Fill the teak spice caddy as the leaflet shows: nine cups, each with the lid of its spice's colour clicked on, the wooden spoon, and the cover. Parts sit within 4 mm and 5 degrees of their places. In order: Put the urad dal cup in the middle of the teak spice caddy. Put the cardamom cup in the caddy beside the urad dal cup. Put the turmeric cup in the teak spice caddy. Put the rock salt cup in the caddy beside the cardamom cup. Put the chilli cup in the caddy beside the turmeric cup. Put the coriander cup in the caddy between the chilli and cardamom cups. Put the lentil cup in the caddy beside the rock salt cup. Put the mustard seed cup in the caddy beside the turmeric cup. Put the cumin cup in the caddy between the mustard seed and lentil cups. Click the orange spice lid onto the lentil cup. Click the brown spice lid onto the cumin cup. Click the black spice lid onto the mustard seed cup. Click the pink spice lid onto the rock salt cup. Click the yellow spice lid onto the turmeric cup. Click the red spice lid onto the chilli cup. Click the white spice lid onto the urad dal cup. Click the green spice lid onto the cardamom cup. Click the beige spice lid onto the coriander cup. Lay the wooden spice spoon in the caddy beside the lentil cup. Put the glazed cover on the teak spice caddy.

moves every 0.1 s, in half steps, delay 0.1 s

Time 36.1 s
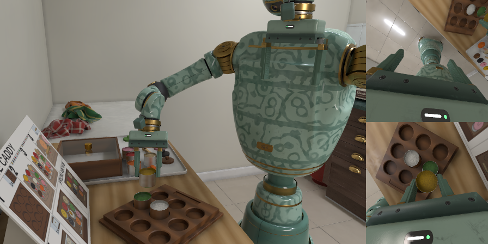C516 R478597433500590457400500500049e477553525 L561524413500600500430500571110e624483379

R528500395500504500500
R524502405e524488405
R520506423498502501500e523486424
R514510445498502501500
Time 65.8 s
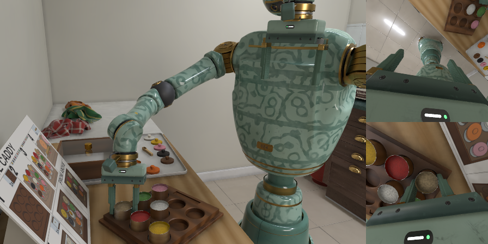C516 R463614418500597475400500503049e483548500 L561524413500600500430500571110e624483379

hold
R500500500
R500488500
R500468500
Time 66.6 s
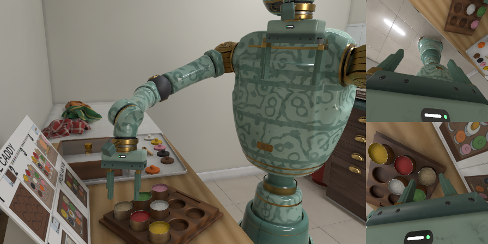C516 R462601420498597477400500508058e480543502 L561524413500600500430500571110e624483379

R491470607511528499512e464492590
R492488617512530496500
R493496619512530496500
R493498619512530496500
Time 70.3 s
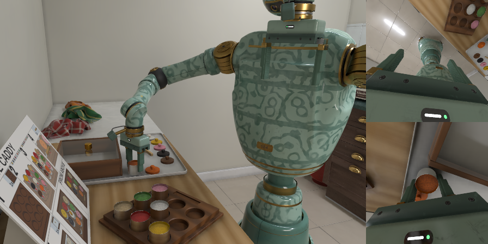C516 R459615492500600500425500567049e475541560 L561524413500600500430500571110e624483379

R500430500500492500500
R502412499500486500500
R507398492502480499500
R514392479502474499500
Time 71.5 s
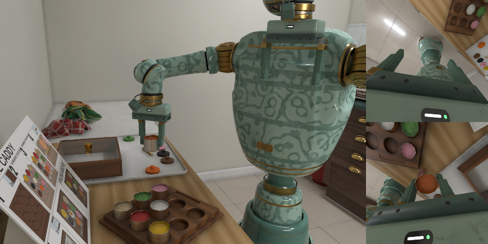C516 R479581461500600501403500525049e469531534 L561524413500600500430500571110e624483379

R565510404498472501500
R562526408498472501500
R551554425497472499500
R540578443497472499500e534550445
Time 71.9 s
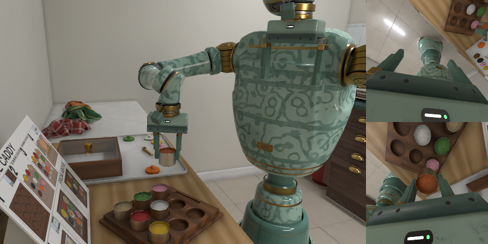C516 R492585441500600501400500505049e472532512 L561524413500600500430500571110e624483379

R528586463497476499500
R518580474498480501500
R510562485498486501500
R506544490498490501500
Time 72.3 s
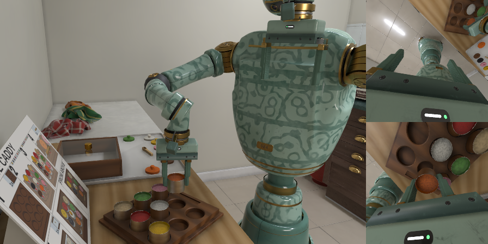C516 R497602433500600501401500488049e479541503 L561524413500600500430500571110e624483379

R503522496
R502508499
hold
hold
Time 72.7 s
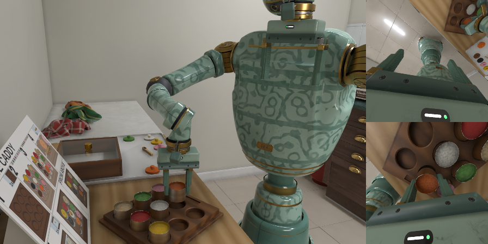C516 R498606432500600500401500485049e481544502 L561524413500600500430500571110e624483379

R499510503
R498522505
R498526505
R500522504
R501520502
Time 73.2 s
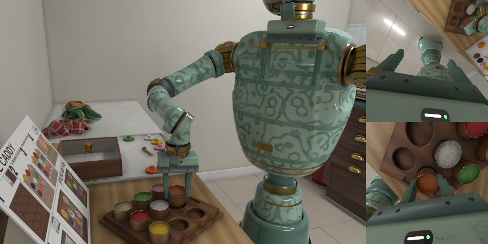C516 R498610433500600500401500485049e481546503 L561524413500600500430500571110e624483379

R500516500
R500512500
R501508502
R501504502
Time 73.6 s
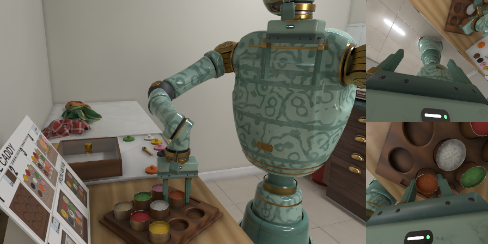C516 R498614433500600500401500485049e482548503 L561524413500600500430500571110e624483379

hold
hold
R500500500500500500510
R500500500500500500509
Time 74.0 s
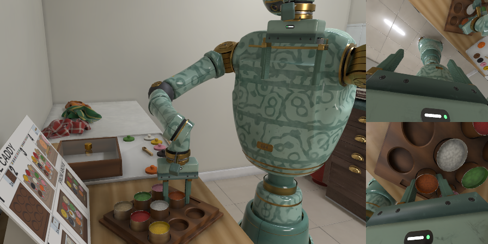C516 R498614433500600500401500485059e482549503 L561524413500600500430500571110e624483379

hold
hold
R501488502
R501470502
R498446501
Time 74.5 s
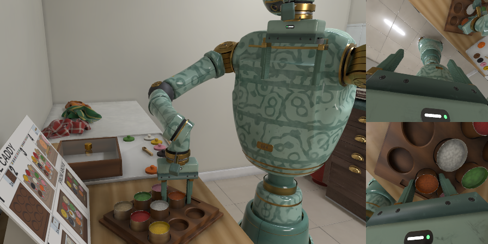C516 R498613433500600500401500485058e482547503 L561524413500600500430500571110e624483379

R496426502497502499500
R488418516496504497500
R466424538495508498500
R447442558493508499500e464478573
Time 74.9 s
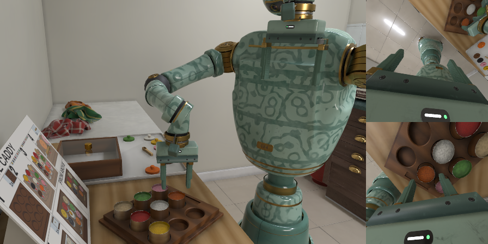C516 R497600434500600498401500487058e478541505 L561524413500600500430500571110e624483379

R432466573493508499500
R427488580495508498500
R425496581495508498500
R427500580495508498500
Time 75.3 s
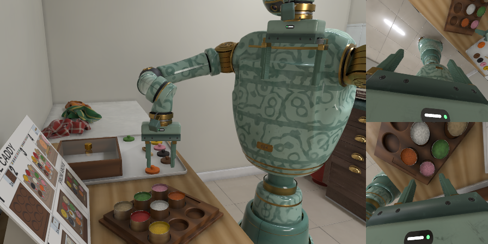C516 R484592448500600493400500492058e471537523 L561524413500600500430500571110e624483379

R425500581493508499500
R425500581493508499500
R425500581493508499500
R425500581493508499500
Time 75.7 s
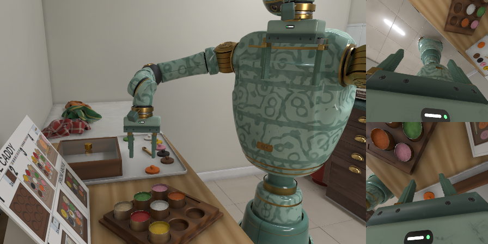C516 R468592465501599487400500498058e470536543 L561524413500600500430500571110e624483379

R427500580494508501500
R425500581494508501500
R425500581494508501500
R425500581493508499500
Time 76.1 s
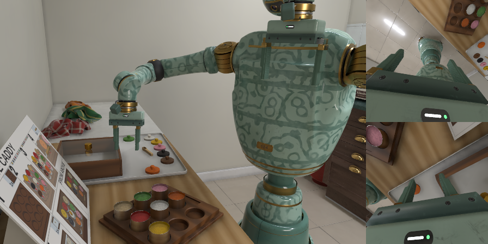C516 R450592483499598481400500505058e474531563 L561524413500600500430500571110e624483379

R425498581493508499500
R427500580494508501500
R427498580494508501500
R427500580494508501500
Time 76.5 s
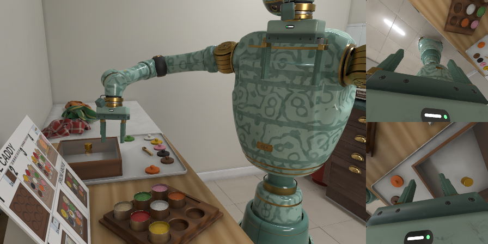C516 R437592498498597477400501509058e476529570 L561524413500600500430500571110e624483379

R425500581492508502500
R425502581492508502500
R427508580494508501500
R434516572494506501500
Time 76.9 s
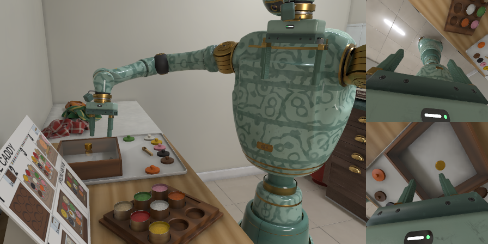C516 R419592517496596471401501516058e478527574 L561524413500600500430500571110e624483379

R443526560494506501500
R458528545
R473526530499504503500
R484518517
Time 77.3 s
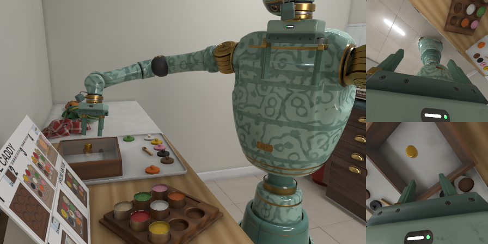C516 R409596528495594468402501519058e477530572 L561524413500600500430500571110e624483379

hold
R500502500500500500500
hold
hold
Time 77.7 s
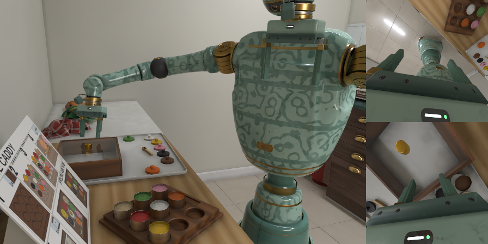C516 R407599530494594467402500520058e477531570 L561524413500600500430500571110e624483379

B499497500
B495490500
R499500503 B491481500
B487474500
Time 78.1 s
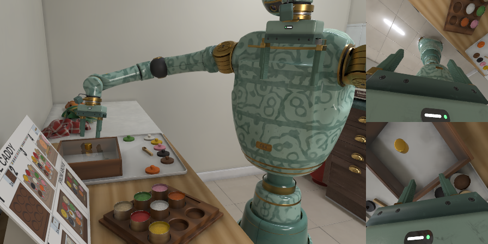C516 R406599532494595468402500520058e476531572 L560524415500600501430499571110e623483381

B486470500
B487472500
B490479500
B494488500
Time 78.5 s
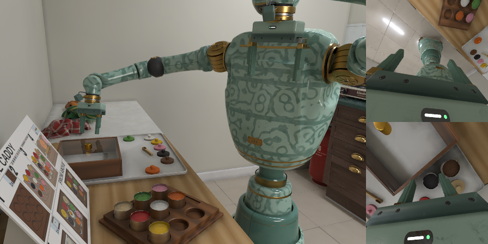C516 R401599546494594467402501520058e471531586 L555524429500600500430500571110e618483395

hold
hold
hold
hold
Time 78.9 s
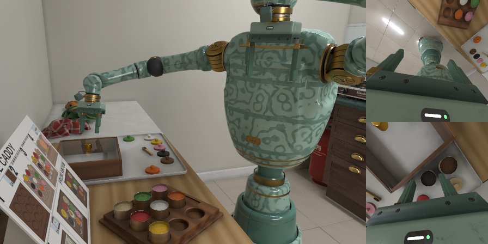C516 R401599546494594468402500520058e471531587 L555524430500600500430500571110e618483396

R501512502
R501526502
R501540502
R500546504
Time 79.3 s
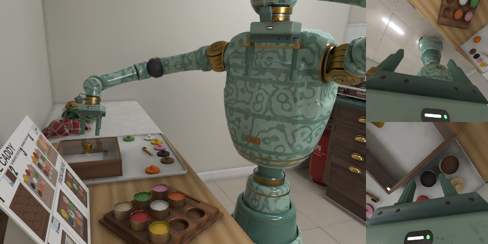C516 R401604547494594468402500520058e471533586 L555524430500600500430500571110e618483396

R502546504498500501500
R501540502
R502530499
R500522500
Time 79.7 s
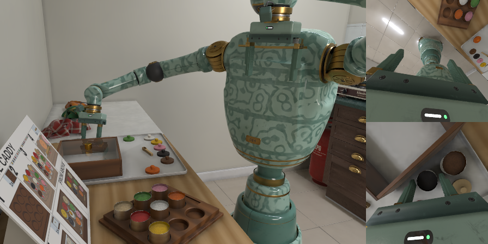C516 R401612547494594467402500520058e471537583 L555524430500600500430500571110e618483396

R500514500
R501508502
hold
hold
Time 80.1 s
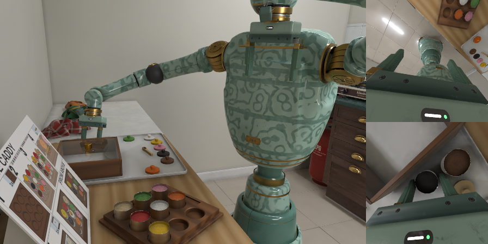C516 R401615547493594467402500520058e471539582 L555524430500600500430500571110e618483396

hold
R500498500500500500460
R500498500500500500460
R500498500500500500460
R502498499500500500490
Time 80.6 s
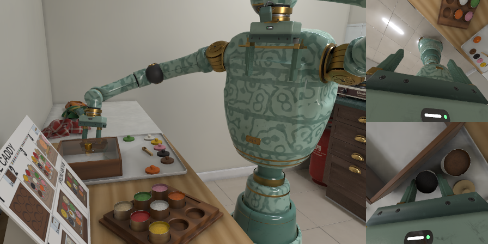C516 R401615547493594467402500520049e471539582 L555524430500600500430500571110e618483396

R502488499500500500490
R501468502500500500490
R499444503
R500424500500498500500
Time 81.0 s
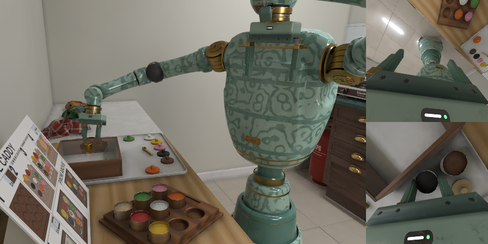C516 R401610547493594467402500520049e471537583 L555524430500600500430500571110e618483396

R503406496500496500500
R507396492500496500500
R517396477500496500500
R530404459500494500500
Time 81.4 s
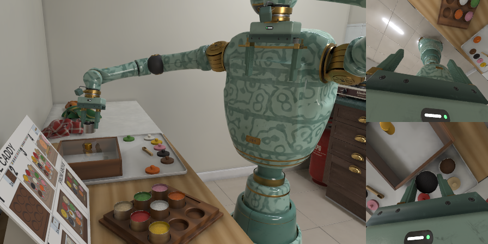C516 R402591546494594467402500518049e472529589 L555524430500600500430500571110e618483396

R545428440500494500500
R558456421499494498500
R566480411499494498500
R566492408499494498500
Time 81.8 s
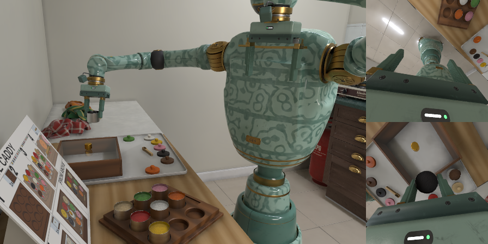C516 R413578530495594467401500513049e473524592 L555524430500600500430500571110e618483396

R568498407497494499500
R568498407497494499500
R567498410500494500500
R569498409500494500500
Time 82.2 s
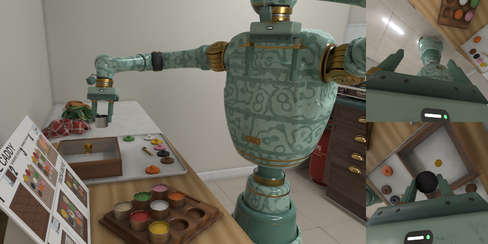C516 R427578511497594467400500509049e471526588 L555524430500600500430500571110e618483396

R567500410500494500500
R566498408498494501500
R566496408498494501500
R569498409499494498500
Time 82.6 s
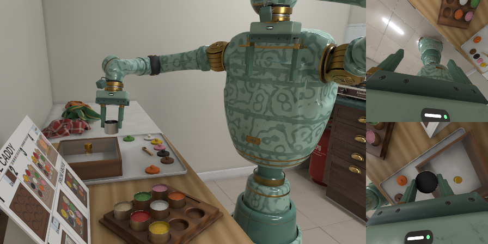C516 R439578494498594467400500506049e468529581 L555524430500600500430500571110e618483396

R569498409499494498500
R567498410498494501500
R567498410498494501500
R567498410
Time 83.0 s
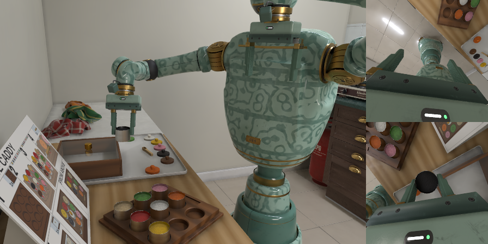C516 R453578475499594467400500502049e465533567 L555524430500600500430500571110e618483396

R567498410500496500500
R567498410500494500500
R567498410500494500500
R567496410498494501500
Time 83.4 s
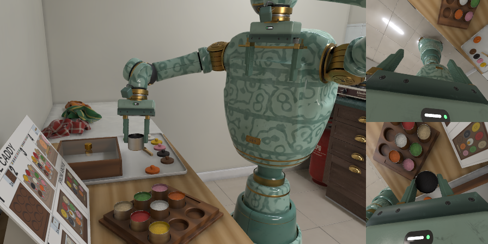C516 R467578456501594467400500498049e464536548 L555524430500600500430500571110e618483396

R567496410498494501500
R568498411498494501500
R568500411498494501500
R568502411497494499500
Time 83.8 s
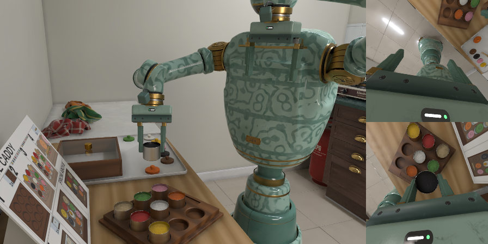C516 R481578437502594467400500494049e468536528 L555524430500600500430500571110e618483396

R565512413497494499500
R561528415498494501500
R553552429
R541580449500496500500
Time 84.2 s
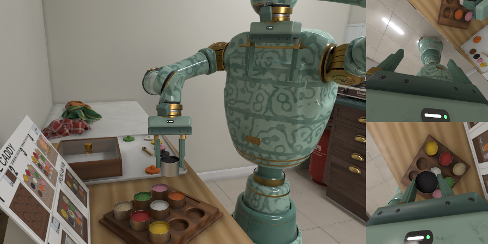C516 R496584418504594467401500489049e480538506 L555524430500600500430500571110e618483396

R528592467499494498500
R517586477498494501500
R512568484
R508550489498498501500
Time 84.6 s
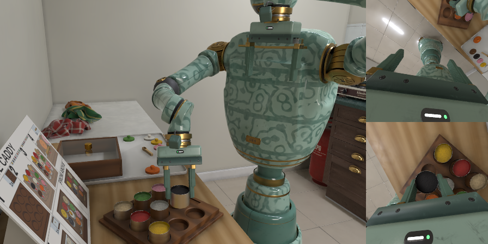C516 R500600412505594467401500486049e487545502 L555524430500600500430500571110e618483396

R503530494
R502514499
hold
hold
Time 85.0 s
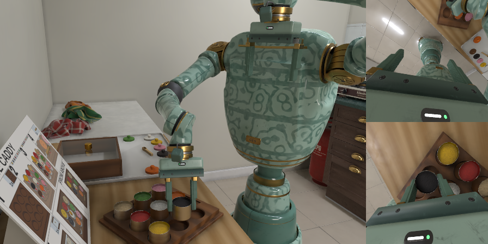C516 R501606411505594467401500486049e491548500 L555524430500600500430500571110e618483396

hold
hold
R494504492
R488512486
R489520488
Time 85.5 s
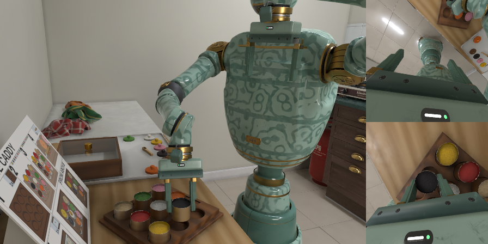C516 R500606410505594467401500485049e491548500 L555524430500600500430500571110e618483396

R497524495
R500524500
R501520502
R501516502
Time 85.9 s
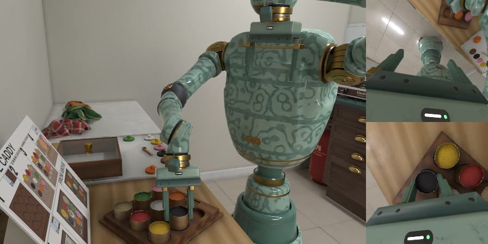C516 R499612408505594467401500486049e494550498 L555524430500600500430500571110e618483396

R500510500
R500504500
hold
R501500502
hold
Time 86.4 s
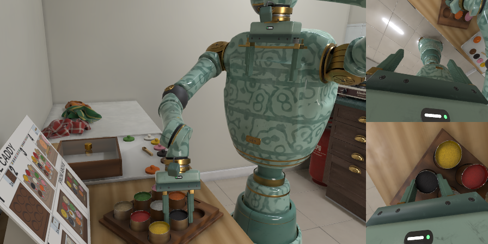C516 R499614408505594467401500486049e495551498 L555524430500600500430500571110e618483396

R501500502500500500510
R500498500500500500509
hold
hold
R501496502
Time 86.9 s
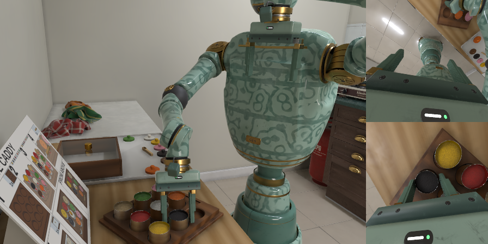C516 R499614408505594467401500486058e495551498 L555524430500600500430500571110e618483396

R501478502
R501456502
R498432501500504500500
R491418509497508499500e468472512
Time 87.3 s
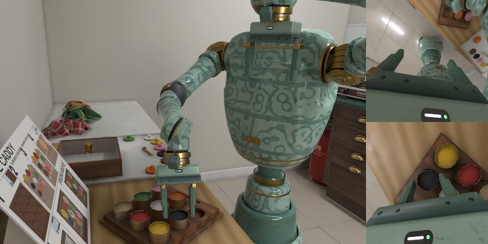C516 R499608408505594466401500486058e493549498 L555524430500600500430500571110e618483396

R473416530496512500500
R452428555496514500500
R436454575495516498500
R427480584495516498500
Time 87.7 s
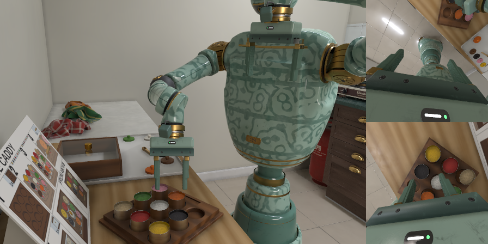C516 R491591418501593463400500496058e480543510 L555524430500600500430500571110e618483396

R423494589495516498500
R424500591497514499500
R424500591497514499500
R424502591496516500500e473510598
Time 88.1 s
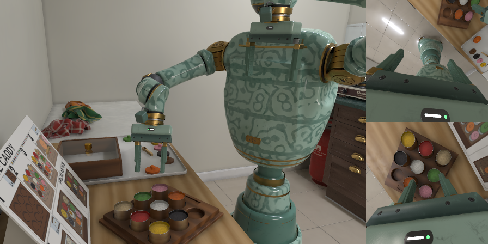C516 R475590436497591459400500507058e470544530 L555524430500600500430500571110e618483396

R424502591496516500500
R424502591496516500500
R423498589496516500500
R424498591496516500500
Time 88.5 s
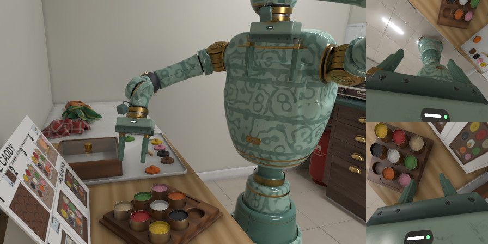C516 R461590453493590457401500517058e467545546 L555524430500600500430500571110e618483396

R424500591496516502500
R425502590496516502500
R425500588494514501500
R425498588494514501500
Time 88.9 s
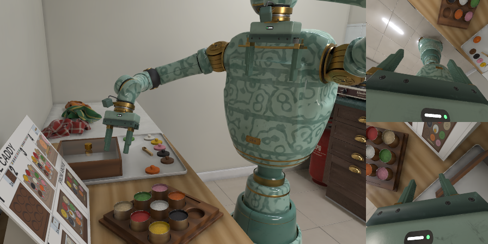C516 R445590471487588455404500528058e467543565 L555524430500600500430500571110e618483396

R424500591495516503500
R424500591496516502500
R424500591496516502500
R424498591495516503500
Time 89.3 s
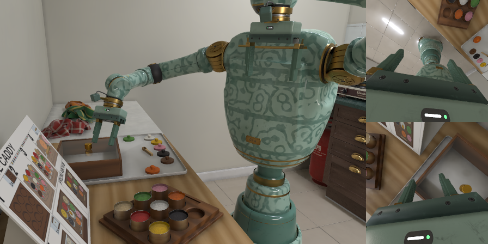C516 R429590490481586453408500539058e469538579 L555524430500600500430500571110e618483396

R425500590495516503500
R425500590496516502500
R425498590496516502500
R425498590495514503500
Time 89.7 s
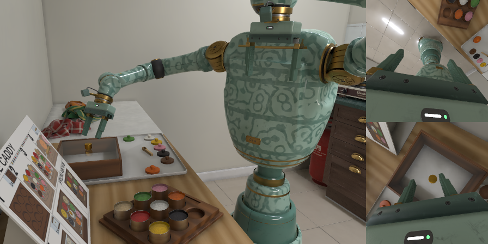C516 R413590509474584453413500549058e473534589 L555524430500600500430500571110e618483396

R424500591496516505500
R424502591496516505500
R425508590497516504500
R428518586497516504500
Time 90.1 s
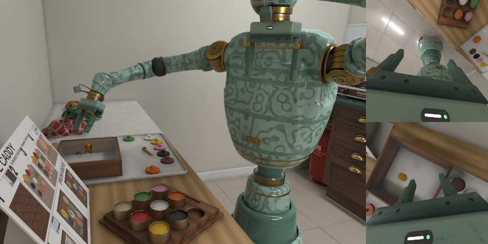C516 R397590527467582453419500558058e474532593 L555524430500600500430500571110e618483396

R439530573496514502500
R451538558496512502500
R468538538499508503500
R480532522499504503500
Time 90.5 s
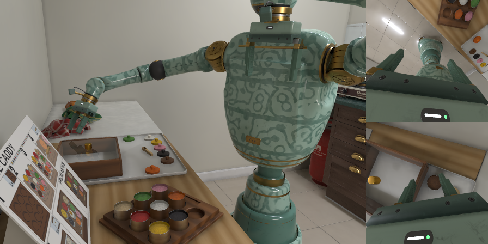C516 R385596542461580454424501566058e473535590 L555524430500600500430500571110e618483396

R491518509
hold
hold
hold
